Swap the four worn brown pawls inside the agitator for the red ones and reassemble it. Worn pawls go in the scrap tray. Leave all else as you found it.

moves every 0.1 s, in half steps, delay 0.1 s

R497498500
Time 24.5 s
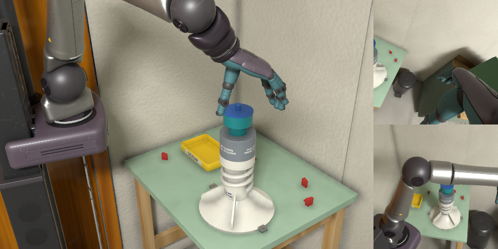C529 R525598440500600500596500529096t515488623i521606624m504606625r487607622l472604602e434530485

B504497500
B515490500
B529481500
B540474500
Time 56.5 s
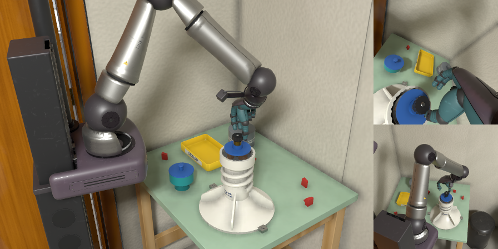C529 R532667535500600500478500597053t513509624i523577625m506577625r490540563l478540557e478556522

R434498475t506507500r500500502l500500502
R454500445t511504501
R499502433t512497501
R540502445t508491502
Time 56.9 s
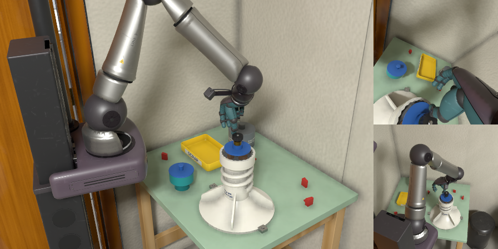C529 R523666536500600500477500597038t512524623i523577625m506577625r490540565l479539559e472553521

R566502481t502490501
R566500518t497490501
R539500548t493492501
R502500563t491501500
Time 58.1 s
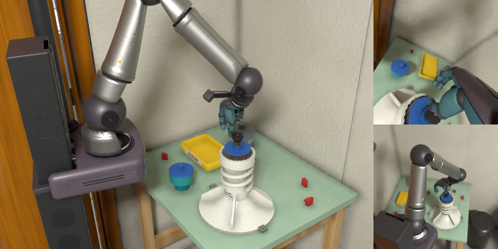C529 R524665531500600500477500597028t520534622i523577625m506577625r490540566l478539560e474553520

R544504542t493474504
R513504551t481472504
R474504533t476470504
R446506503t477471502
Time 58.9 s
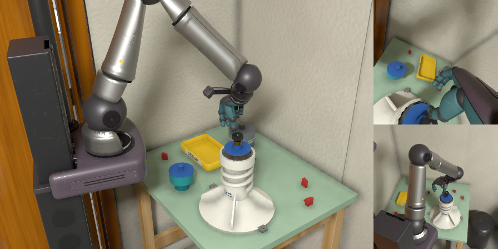C529 R523665536500600500477500597042t511520624i523577625m506577625r490540566l478539560e471552521

R572504475t492475498
R569502520t494490498
R533500551t505513501
R494498557t508520502
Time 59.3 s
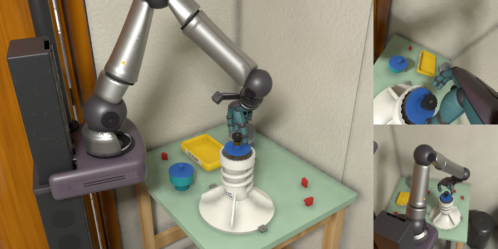C529 R531666530500600500478500598067t507495622i523577625m506577625r490540566l478539560e478555521

R455496539t507519502
R433496511
R434498475t506508500
R454500445t511504500
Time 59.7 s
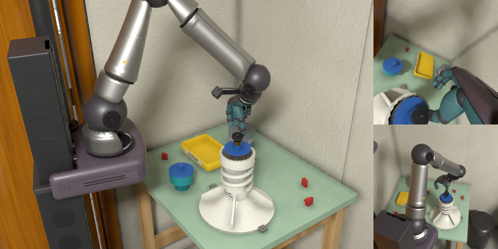C529 R528666538500600500477500597047t506515624i523577625m506577625r490540566l478539560e475554523

R500502436t511497501
R536502442t507493501
R545502461t502491501
Rt497490501
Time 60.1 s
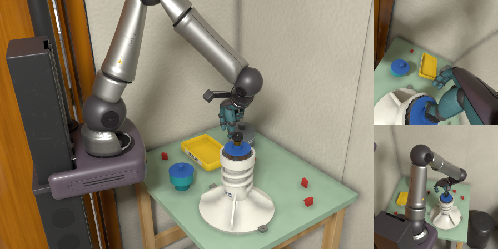C529 R525665530500600500478500597040t524523624i523577625m506577625r490540566l478539560e475554520

R517500490t493492501
Rt491496500
Rt491499500
Rt494502500
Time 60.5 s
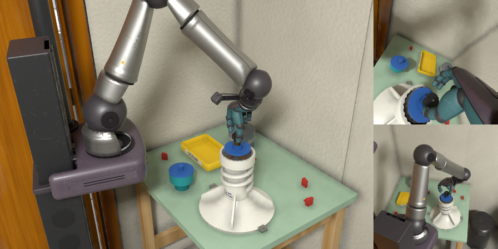C529 R529666528500600500478500598049t519513625i523577625m506577625r490540566l478539560e477555520

R500500500t498503500
R517500517t501504500
R530500537
R519500556t500504499
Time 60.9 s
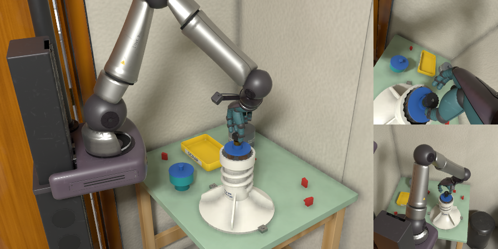C529 R529666528500600500478500598049t515513625i523577625m506577625r490540566l478539560e477555520

R492500563t499507499
R453498545t500509499
R431498514t502509500
R434498475t506508500
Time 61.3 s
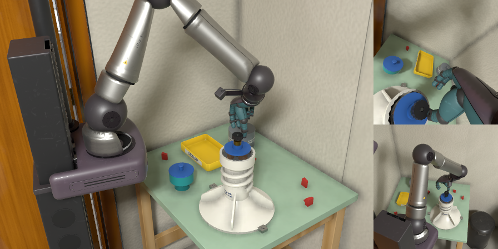C529 R531666537500600500477500597049t510513624i523577625m506577625r490540566l478539560e476555523

R456500444t509502501
R501500437t508496501
R540500448t505492501
R563500484t501490501
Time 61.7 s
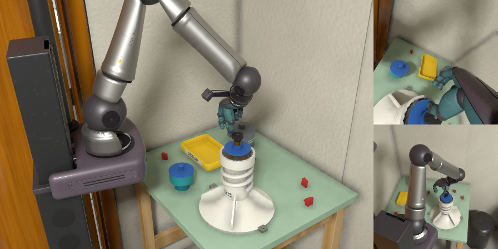C529 R523665532500600500477500597036t518526623i523577625m506577625r490540566l478539560e472553520

R565500520t496490501
R539500548t492491501
R503500564t486500500
R459498550t489509500
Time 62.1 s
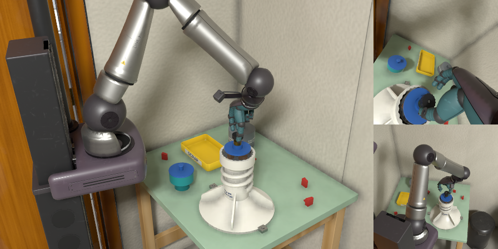C529 R531665531500600500478500598057t525505624i523577625m506577625r490540566l478539560e478556522

R432498520t493515500
R431498480t501517500
R451498448t511514501
R494502437t516504502
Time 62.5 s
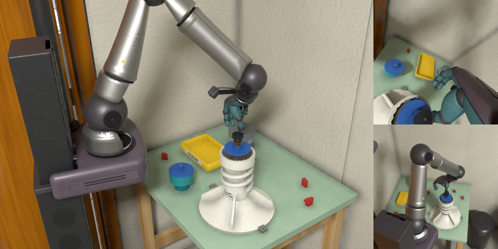C529 R524665537501600500476500597038t501524622i523577625m506577625r490540566l478539560e472552521

R540502445t513494502
R566504481t506491502
R568502519t499489501
R541500549t493490501
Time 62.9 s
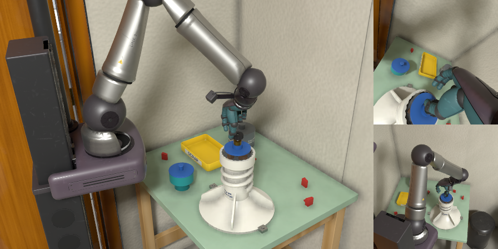C529 R526665529500600500478500597038t527524623i523577625m506577625r490540566l478539560e475554521

R500502564t489501500
R455500549t492508500
R428500517t498512500
R433498474t503509500
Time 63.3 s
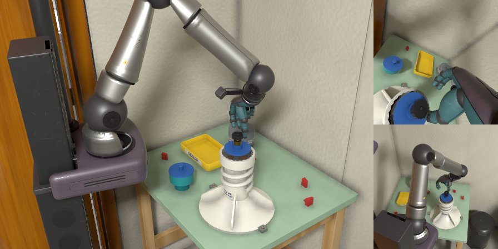C529 R531665537500600500477500597051t510511624i523577625m506577625r490540566l478539560e476555523

R458500442t507502501
R504500436t505497501
R539502446t502494501
R545502466t500494500
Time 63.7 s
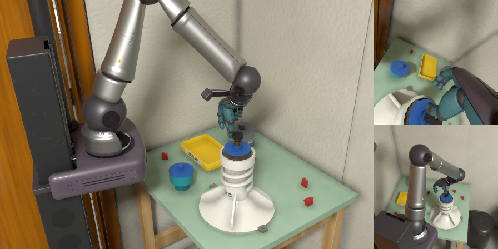C529 R523665532500600500477500597040t517522624i523577625m506577625r490540566l478539560e472553521

Rt495495500
Rt495500499
Rt496501500
hold
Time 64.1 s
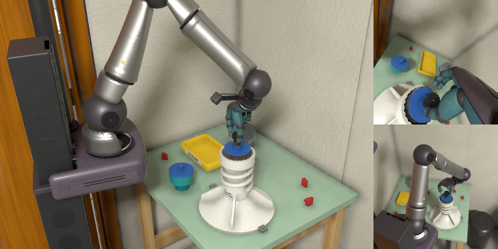C529 R529665528500600500478500597048t516514625i523577625m506577625r490540566l478539560e477555521

Rt498502500
Rt499503500
hold
Rt500503499
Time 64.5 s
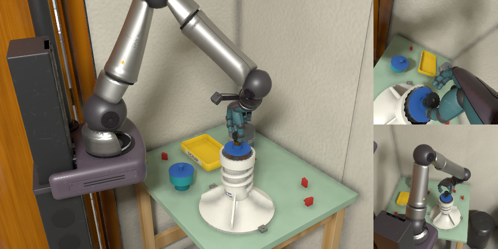C529 R529665528500600500478500597048t514514625i523577625m506577625r490540566l478539560e477555521

R500498497t501501500i500495500m500495500
R500498490
R502498484t501500500i500495500
R502500484i500495500m500495500
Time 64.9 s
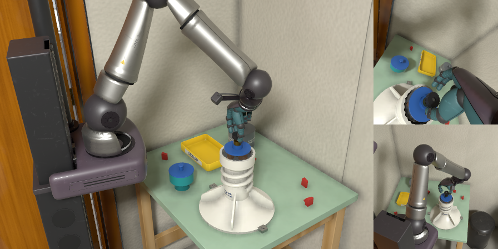C529 R529665528500600500478500597044t514515624i523574625m506574625r490540566l478539560e477555520

R502500487i500495500
Ri500495500m501495500
Ri500495500m501495500
Ri500495500m500495500
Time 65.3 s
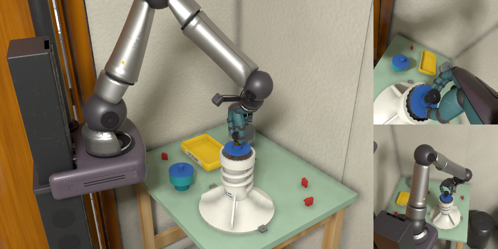C529 R529665526500600500478500597038t515515624i523568625m506569625r490540566l478539560e478555520

Ri500495500m500495500
Rt500504500i500499500m500499500
Rt501511499i500496498m500497498r500500499l501500499
Rt501518497i499493497m499494497r500500497l501500497
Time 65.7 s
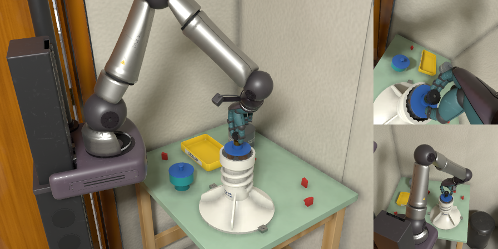C529 R529665526500600500478500597034t515515624i524564626m507565626r490540566l478539560e478555520

Rt501519496i499491497m499491496
Rr500500497
Rt501515497i499489498m500490497r500500497l500500498
Rt501510498i499491498m500493498l500500498
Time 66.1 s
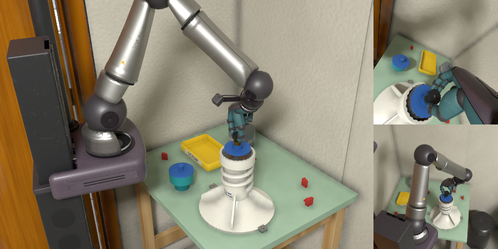C529 R529665526500600500478500597025t515524623i524564625m506564625r490540563l479539557e478555520

Rt501511498m500492498r500500497l500500498
R498494496t501515497i498490497m500491497r500500497l500501498
R498478496t502517496i498489496m500490496l500501498
R497462500r500501498l500501498
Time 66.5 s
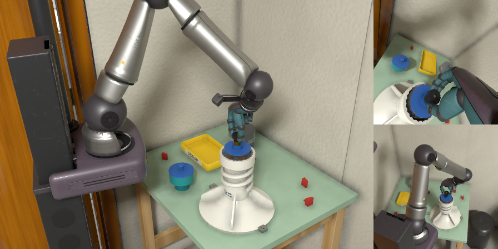C529 R529665526500600500478500597025t515523624i524563626m506564625r491540559l479540554e477555520

R493454510l500501498
R487462528r499501499
R481488560t501513497i498492497m499493497r499501499
R479522591500502500500t501511498i499493498m499494498l500501499
